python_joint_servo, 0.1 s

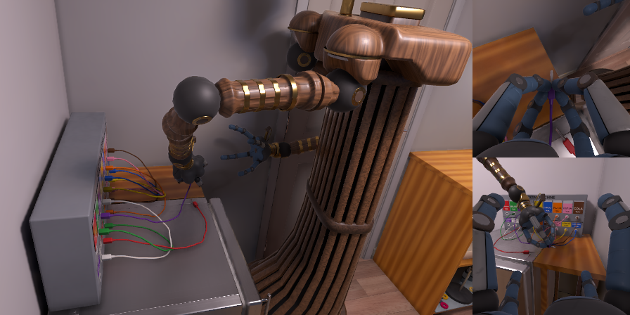R joints 5 -59 10 126 134 -52 3, 318 -181 155, 88 45 17, 44 -59 -68, 195, tips 0 -110 179, 109 0 179, 0 109 179, -109 0 179. L joints 27 93 -135 110 -25 11 -136, 501 -74 79, -16 -70 -69, -80 -32 51, 13, tips 0 15 175, 13 0 174, 3 -17 177, -18 3 176. Torso joints 442. Base. Camera 485 1170 810, -11 -88 -45, -99 7 10
right.servo_j([0.086, -1.035, 0.170, 2.193, 2.341, -0.903, 0.060])
right.gripper.move(0.195)
right.move_thumb(0.000, -0.110, 0.179)
right.move_index(0.109, 0.000, 0.179)
right.move_middle(0.000, 0.109, 0.179)
right.move_ring(-0.109, 0.000, 0.179)
left.servo_j([0.467, 1.627, -2.357, 1.918, -0.429, 0.194, -2.370])
left.gripper.move(0.013)
left.move_thumb(0.000, 0.015, 0.175)
left.move_index(0.013, 0.000, 0.174)
left.move_middle(0.003, -0.017, 0.177)
left.move_ring(-0.018, 0.003, 0.176)
torso.move(0.442)
base.move(0.000, 0.000, 0.000)

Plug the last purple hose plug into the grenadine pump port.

right.servo_j([0.086, -1.036, 0.170, 2.193, 2.342, -0.904, 0.059])
left.servo_j([0.484, 1.674, -2.366, 1.988, -0.416, 0.124, -2.335])
left.gripper.move(0.000)
left.move_middle(0.000, -0.011, 0.174)
left.move_ring(-0.012, -0.001, 0.173)
